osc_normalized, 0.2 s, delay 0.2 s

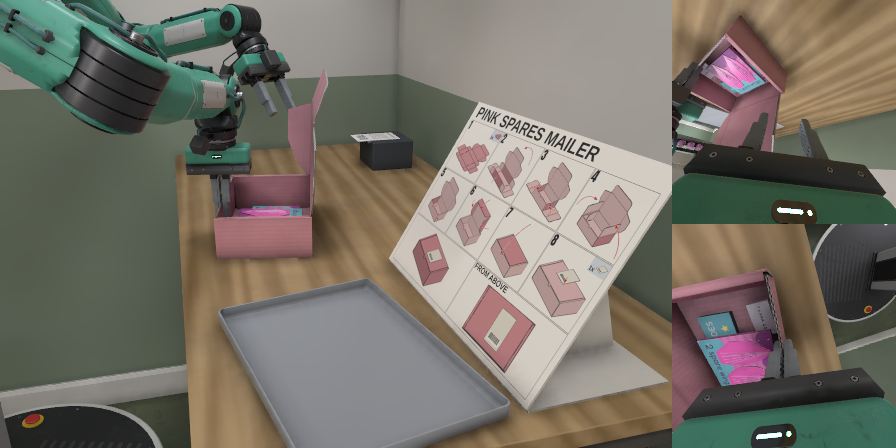R 442 98 59, 0 0 -100, -100 -8 0, 3. L 526 332 204, 44 -38 -81, 63 78 -2, 46. Base. Camera 697 -945 436, -4 93 -36, 100 4 0

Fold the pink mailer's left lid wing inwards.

[0.003, -0.001, -0.001, 0.000, 0.000, 0.000, 0.99, 0.133, 0.001, -0.059, -0.174, -0.106, -0.431, -0.10, 0.000, 0.000, 0.000]
